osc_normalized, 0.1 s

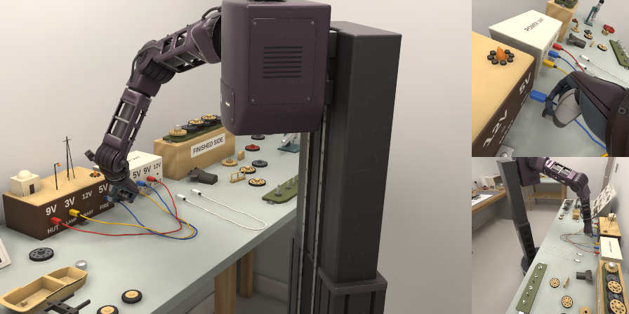R 323 -504 37, 34 -20 -92, -76 -64 -14, 0, tips 15 32 90, 16 46 91, 5 38 53, -9 36 48, -18 34 44. Base. Camera 323 968 664, -21 -92 -32, -98 22 2

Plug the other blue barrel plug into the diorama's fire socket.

[0.017, -0.016, 0.002, -0.004, -0.003, 0.000, 1.00, 0.000, 0.000, 0.000, 0.000, 0.000, 0.000, 0.000, 0.000, 0.000, 0.000, 0.000, 0.000, 0.000, 0.000, 0.000, 0.000, 0.000, 0.000]
